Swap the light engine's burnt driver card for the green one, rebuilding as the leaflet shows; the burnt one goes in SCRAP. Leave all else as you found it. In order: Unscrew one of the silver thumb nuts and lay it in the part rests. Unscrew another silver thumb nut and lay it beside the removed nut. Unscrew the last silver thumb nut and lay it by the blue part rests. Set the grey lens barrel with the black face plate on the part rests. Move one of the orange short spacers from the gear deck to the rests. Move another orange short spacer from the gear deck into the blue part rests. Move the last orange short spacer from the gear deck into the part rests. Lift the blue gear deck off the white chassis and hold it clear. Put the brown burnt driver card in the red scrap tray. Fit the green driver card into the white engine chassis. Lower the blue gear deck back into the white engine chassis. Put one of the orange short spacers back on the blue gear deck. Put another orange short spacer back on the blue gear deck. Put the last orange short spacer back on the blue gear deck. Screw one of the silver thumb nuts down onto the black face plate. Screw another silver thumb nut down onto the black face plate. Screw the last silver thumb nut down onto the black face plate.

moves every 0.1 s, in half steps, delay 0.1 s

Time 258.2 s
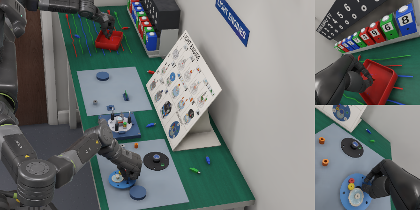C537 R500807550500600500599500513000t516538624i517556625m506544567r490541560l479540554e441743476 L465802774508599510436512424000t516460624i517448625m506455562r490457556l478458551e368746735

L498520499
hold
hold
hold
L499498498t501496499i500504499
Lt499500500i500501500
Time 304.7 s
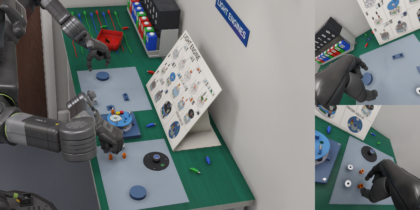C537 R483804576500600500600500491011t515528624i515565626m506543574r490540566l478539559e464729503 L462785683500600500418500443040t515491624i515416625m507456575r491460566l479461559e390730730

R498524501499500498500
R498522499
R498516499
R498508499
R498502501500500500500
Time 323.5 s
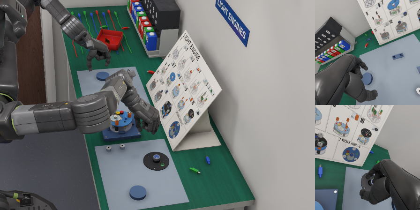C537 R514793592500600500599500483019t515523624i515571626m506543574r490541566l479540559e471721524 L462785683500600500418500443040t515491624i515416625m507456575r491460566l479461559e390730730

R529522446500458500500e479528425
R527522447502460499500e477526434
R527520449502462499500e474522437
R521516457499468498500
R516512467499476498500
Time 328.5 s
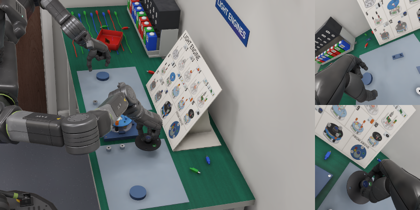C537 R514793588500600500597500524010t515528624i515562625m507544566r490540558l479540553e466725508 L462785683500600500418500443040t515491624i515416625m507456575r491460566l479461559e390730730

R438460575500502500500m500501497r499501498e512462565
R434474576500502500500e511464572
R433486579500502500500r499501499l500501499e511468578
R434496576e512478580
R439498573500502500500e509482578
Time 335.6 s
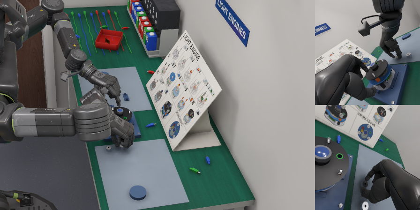C537 R492809590500600500600500491012t515528624i515565625m506543574r490540566l479539559e472726521 L480794631545585471429553546028t515483625i515424625m506456575r490460566l479461560e408749726

Rt500501500i500498500 L498514499e502514499
Rt500505499i500495499m500500498r500500499l500501498 L498512499e502512499
Rt500500501i500501500m500501500r501500500l500501500 L498516499e502514499
R500498500t500499501m500500501r500500501l500500501 L500514500e500514500
Rr500500501 Le500508500
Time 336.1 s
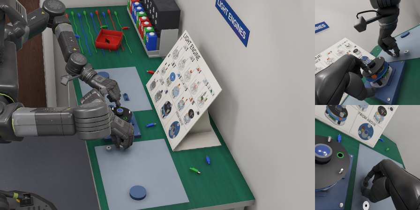C537 R492809590500600500600500491009t515530624i516564625m506544573r490540565l479540559e472726522 L480798630545584471429554546028t515483625i515423625m506456575r490460566l479461560e409752725

Rt500499500 L498504501
hold
Li500502501
hold
Rt500505500i500496500
hold
Rt500505500i500495500 Li500503500
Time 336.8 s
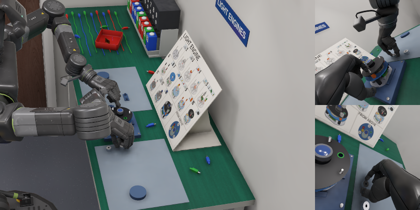C537 R492809591500600500600500491010t515529624i516565625m506543575r490540566l479539560e472726522 L480798630545584470429554546029t515483625i515422626m506456575r490460566l479461560e409753726

Rt500505500i500495500
Rt500502499i500498499
Rt501506498i501494498m500500498r500500498l500500499
Rt501510496i502490496m500500497r500500497l501500497 Li500503499
Rt501511497m500500497r500500497
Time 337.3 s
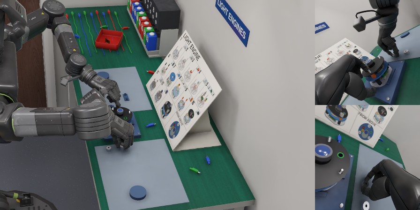C537 R492809590500600500600500491005t515532624i516562625m506543574r490540566l479539560e472726522 L480798630545584470430554546029t515483625i515422626m506456575r490460566l479461560e409753726

R499494498i501490497m500500497r500500497l501501497 Li500504499
R499486498m500500497r500500497l501500497
R499468504500504500500t501511497m500500497r500500497 L498502501502500501500
R499444513500508500500m500500497r500500497l500500498
R501424527500510500500e489458522
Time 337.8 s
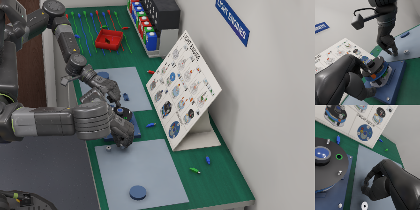C537 R492806591500600500600500490004t515533624i515561625m506544569r490540561l479539555e471725521 L480798630545584470430554546029t515483625i515422625m506456575r490460566l479461560e409753726

R505410540500512500500i502489497m500500497r500501497l500500498e489450534 L498504501501500502500
R508414558500516500500e493452558 Li501505500
R511430578500518500500m500500497l500501498e500464583
R514458594500516500500e505480602
R515480600500516500500m500501498r499501499
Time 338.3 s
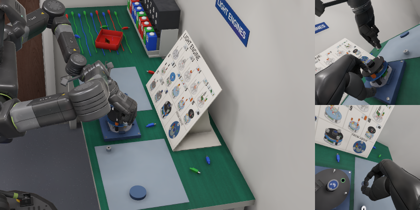C537 R494788602500600500598500478004t515534624i516561625m507544566r491541558l479540552e470714533 L480798630545584471430554546029t515483625i515422625m506456575r490460566l479461560e409753726

R512494590500514500500 Li501506500
R508500568500510500500m500501498l500501499 L499502498
R505500540r500501499
R502498516 Li500507500
hold
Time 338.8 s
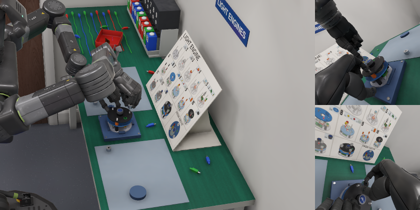C537 R497785622500600499595500469004t515534624i516561625m507545563r490542556l478541551e471715554 L480798631545584470430554546029t515483625i515422625m506456575r490460566l479461560e409753726

hold
hold
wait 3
R499498496 Li501506499
hold
hold
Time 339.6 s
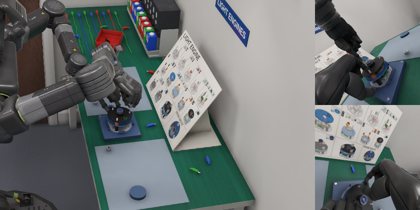C537 R497785622500600500595500469004t515534624i516561625m507545562r490542556l478542551e471715554 L480798630545584470430554546028t515483625i515423626m506456575r490460566l479461560e409753726

R499498498
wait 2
R498504499499502498500
R496510501498502499500
R496516501498500499500
R496514501498500499500
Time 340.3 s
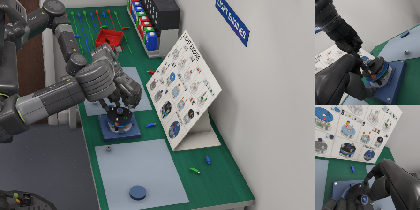C537 R497787623500600499595499468004t515534624i516561625m507545562r490542556l478542551e471716555 L480798630545584470430554546028t515483625i515423625m506456575r490460566l479461560e409753726

R498514501498500499500
R498510499
R499510498
R499508498
R499506498
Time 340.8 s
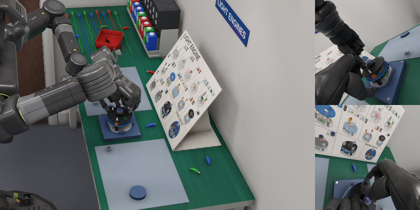C537 R496790623501600497595498468004t515534624i516561625m507545562r490542556l478542551e471717557 L480798630545584470430554546028t515483625i515423625m506456575r490460566l479461560e409752726

hold
hold
hold
R499502498
R499504498
R498504499 Li501505500
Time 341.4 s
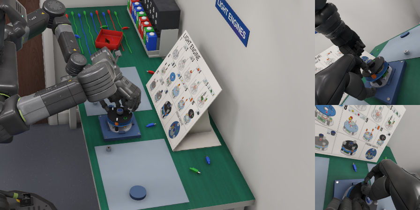C537 R497791623501600497595498468005t515534624i516561625m507545562r490542556l478542551e472718557 L480798630545584470430554546028t515483625i515423625m506456575r490460566l479461560e409752726

hold
hold
Li500505499
R499500496500506500500e496494507
R499500496501540498500
R499498498501576498500
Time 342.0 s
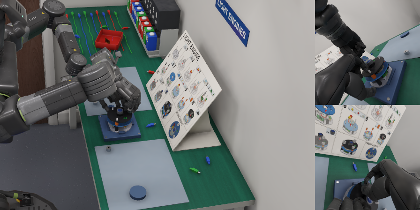C537 R496792623501600497594498465005t515533624i516561625m507545562r490542556l478542551e471718558 L480798630545584470430554546028t515483625i515423625m506456575r490460566l479461560e409753726

R499500498501598498500
R499498498501600498500
R499498498501600498500e507566554
R499500498501602498500
R499500496499600498500e491538548 Li501505500
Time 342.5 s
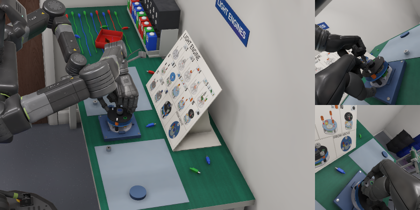C537 R497792623501600498538497407005t514533624i516561625m507545562r490542556l478542551e471726572 L480798630545584470430554546028t515483625i515423625m506456575r490460566l479461560e409752725

R497498497501598498500e478500554
R497498497501582498500e474484549
R497500497501564498500e464468551
R497500497500554500500e454464558
R499498498502546499500e453472556 Le502500499
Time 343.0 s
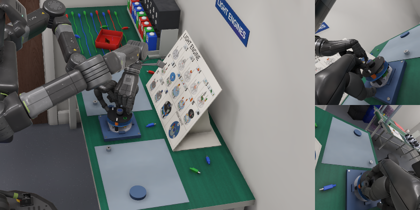C537 R496792623501600497468497405005t515533624i516560625m507545562r490542556l478542551e466727584 L480798630545584470430554546028t515483625i515424625m506456575r490460566l479461560e409752725

R500498500502528499500
hold
hold
hold
hold
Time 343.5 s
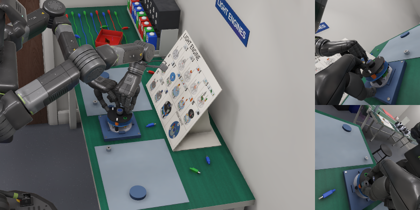C537 R497792623501600497452498412005t515533624i516561625m507545562r490542556l478542551e460724591 L480798630545584470430554546028t515483625i515424625m506456575r490460566l479461560e409752725

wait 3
Li500504500
Rt503511497r500501500
hold
hold
Rt502508498i501493498
R497500497500494500500t500502499i500498499
R496500495500462500500t500499500i500501500e502484485 Li501504500
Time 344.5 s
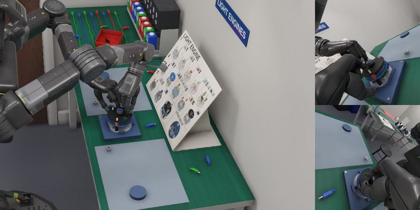C537 R496792623501600497453498412005t515533624i516561625m507545562r490543556l478542551e460724591 L480798630545584470430554546028t515483625i515423626m506456575r490460566l479461560e409752725

R496500495501424502500t500499500i500501500e512476468
R497500497499400502500t500499500i500502500e524482452
R498498499499394502500t499499500i500503500e534494437
R499498498499394502500t499498500i500503500e543510424
R501496498501394502500e543516424
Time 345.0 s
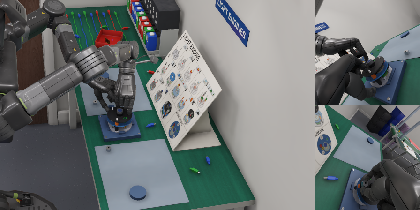C537 R496792623501600497512497401009t516530625i516563625m507545562r490543556l478542551e464720581 L480798630545584470430554546028t515483625i515423626m506456575r490460566l479461560e409752725

R502498499501396502500t500498500m500499505r500498503l500499504 Li500504499
R500496500500396500500i499501500m500498507r500499503l500499503e521494428
R499498498498394501500m500499509r500498506l501498506
R499498496499402502500m500500505r500499504l500499503
R499498496499436502500m500501505l500500503
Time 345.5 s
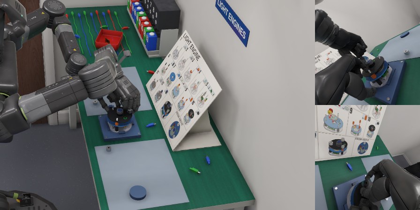C537 R496792623501600498586497449011t515528625i515566625m507543569r490541560l478540555e472720562 L480798630545584470430554546028t515483625i515423625m506456575r490460566l479461560e409752725

R498498499500474500500m500500502r500500502l500500502
R498498501m499500502r500500502 Li501504500
Rr500500502
Rr500500502l501500501
R499498496500500500500m500500501r500500502
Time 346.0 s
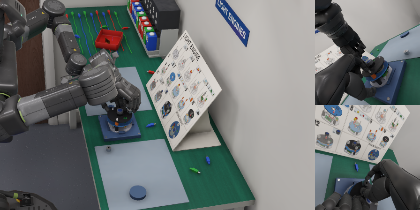C537 R496792623501600497597498476012t515528625i515566625m506543574r490541564l478539558e473719555 L480798630545584470430554546029t515483625i515423625m506456575r490460566l479461560e409752725

Rt500503500i500497500
R501498496t500505500i500495500
R503498495t500505500i500495500e496492501
Rt500505500i500499500e496492501 Li500505500
Rt500501499i500498499
R499498498t500506498i501494498m500500499r500500499
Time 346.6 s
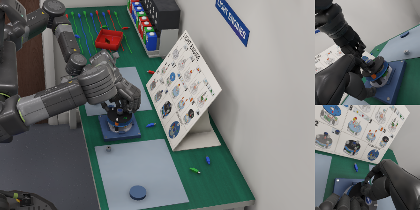C537 R496792623501600497597498476006t515531625i515562626m506543574r490541566l479539559e472718555 L480798630545584470430554546029t515483625i515423625m506456575r490460566l479461560e409752725

R499498498500508500500t501509497i502489497m500500497r500500497l500500497
R499498498502542499500t501512497i502488497
R499498498501578498500i502490497m500500497r500500497
R500498500501600498500i501491497m500500497r500500497l501501498
R499498498501602498500m500500497l501501498e492526575
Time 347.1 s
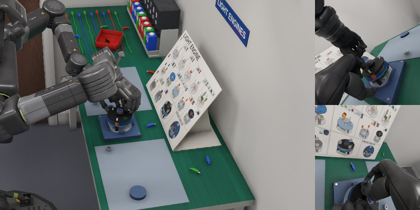C537 R497792622501600498587498451005t514532624i516560625m506544571r490540563l479540556e472720561 L480798630545584470430554546028t515483625i515423625m506456575r490460566l479461560e409752725

R499498498501604498500m500500497r500500497l501501498e501554562
R499498498501604496500t504512497m500500497r500500497l500500498 Li501505500
R499500496501604498500e494542552
R499498496501600498500m500500497r500501497l500500498e480506553
R499498498501580498500e479496545
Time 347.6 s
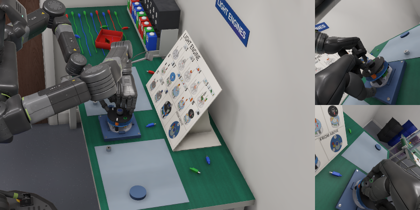C537 R497792623501600498516497401004t513533624i516560625m506544567r491540559l479540553e471731576 L480798630545584470430554546028t515483625i515423626m506456575r490460566l479461560e409752725

R499498498499558498500m500500497l500501498e473482539
R499500496499544498500t504511496m500501498r499501499e466468541
R499498496501542498500e459464547 Le502498499
R499498496501538498500e461474546 Le502496499
R501498498502524499500 Li500504499
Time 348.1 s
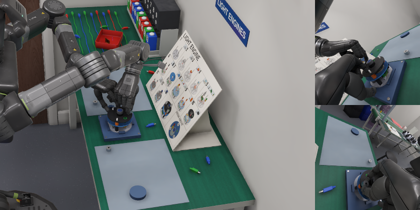C537 R496792623502600497463497407005t514533624i516560625m506545563r490542556l478541551e463725587 L480798630545584470430554546028t515483625i515423626m506456575r490460566l479461560e409752725

R501496498
hold
hold
Rm500500499r500501500
Rt502505499i501496499 Li501505500
R499496496500492500500t500499500i500501500m500500501r500499500
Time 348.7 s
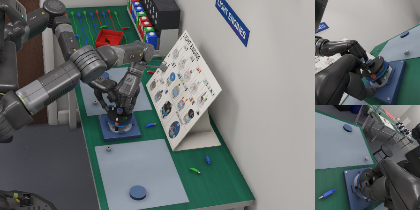C537 R497792623501600497454498411005t515533624i516561625m506545563r490542556l478541551e461724590 L480798630545584470430554546029t515483625i515423625m506456575r490460566l479461560e409752725

R499498496501460502500m500500501r500499500e501486487
R499498496499424502500t500498500i500501500e512482468
R497498497499402502500t500498500i500502500e527488449
R497500497499398502500e538502435
R498500499499398502500e544516426
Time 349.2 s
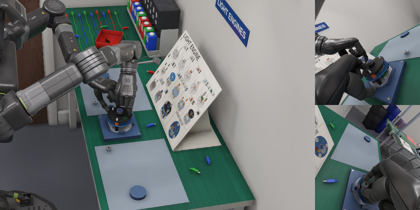C537 R496792622501600497504497400009t515529624i516563625m506545564r490541556l478541551e463721584 L480798630545584470430554546029t515483625i515423625m506456575r490460566l479461560e409752725

R500498500499396502500e540516427
R502496499501396502500m500500501r500500501l500499501
R501496498500398500500t500499500i499501500m500498504r500498503l501498503
R499496498500398500500m500498505r500499506l500498505
R498498499499404502500m500498505
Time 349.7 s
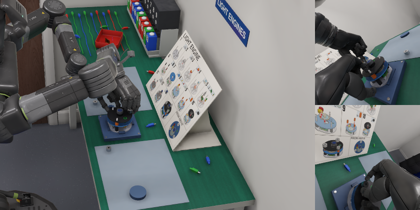C537 R497792623501600497580497441010t515529624i515565625m506543566r490540558l479540553e471721566 L480798630545584470430554546028t515483625i515423625m506456575r490460566l479461560e409752725

R498498499499438502500i500501500m500501506r500500503l500500502
Rr500500502l501500502
R499500498500496500500m500501504r500500502
Rr500500502
R499498496r500500502l500500502
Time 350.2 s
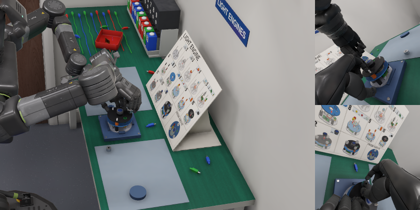C537 R497792623501600497597498474011t514528624i515566625m507543573r490540564l479539557e472719555 L480798630545584470430554546028t515483625i515423625m506456575r490460566l479461560e409752725

Rt500504500i500495500r500500502l500500502 Li500505499
hold
R501498498i500495500
Rt501504500i501494500
Rt501502499i501497499
Rt501507498i501494498m500500499r500500499l500500499
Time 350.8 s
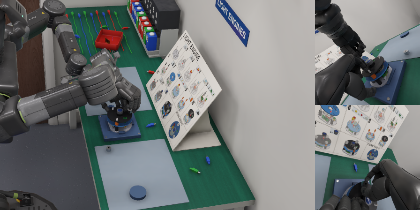C537 R497792623501600497596498474006t515531625i515561626m507543574r490540566l479539559e472719555 L480798630545584470430554546028t515483625i515423625m506456575r490460566l479461560e409752725

R499500498502522499500t501510497i501491497m500500497r500500497l501500497e495496520
R499500498501562498500t501511497 Li501505500
R498498501501592498500t501511497i501491497m500500497r500500497l501501497
R498498501501604498500t502513497m500500497r500500497l501501498
R498498499501604498500t504512497m500500497l500500498e500550566
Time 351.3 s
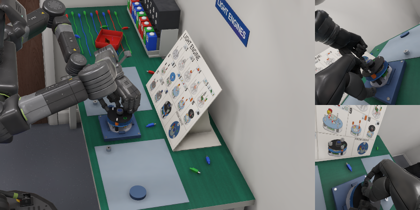C537 R497792623501600498576498435005t513532624i516559625m507544570r490540562l479540556e471721563 L480798630545584470430554546029t515483625i515423625m506456575r490460566l479461560e409752725

R499498498501604498500m500500497r500500497l500500498e505568555
R499500496501604498500i502490497m500500497l500500498e495546551
R499500496501606498500e481512557
R499498498499594496500t504511497m500500497r500501498l500501498e473494551
R499498498499572498500e472484547
